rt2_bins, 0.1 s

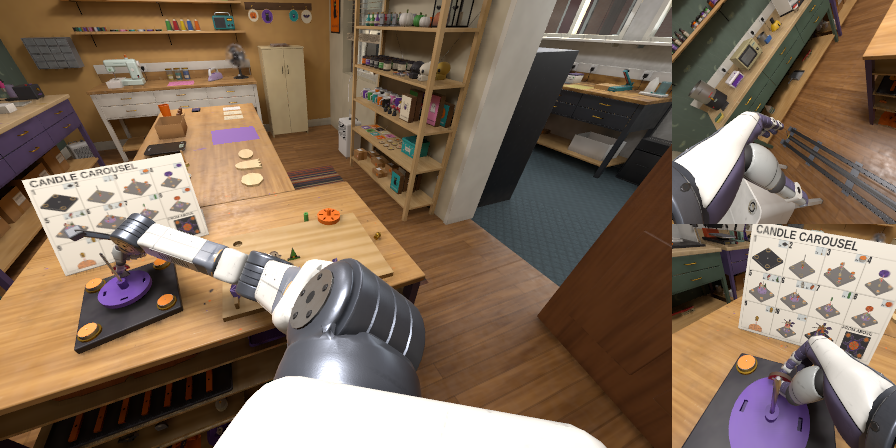R 732 -491 92, 40 27 -88, 60 -80 2, 0, tips 16 39 124, 16 55 125, 7 45 63, -10 43 56, -22 42 51. L 555 313 301, 0 0 -100, -100 0 0, 96, tips 15 12 123, 21 -106 124, 4 -106 125, -13 -107 122, -28 -104 102. Base. Head -81 37. Camera 64 -85 631, 13 -78 -61, -99 -16 0

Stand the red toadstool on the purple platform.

0 128 128 127 128 128 128 255 128 128 128 128 128 128 128 128 128 128 128 128 128 128 128 128 128 128 128 128 128 0 128 128 128 128 128 128 128 128 128 128 128 128 128 128 128 128 128 128 128 128
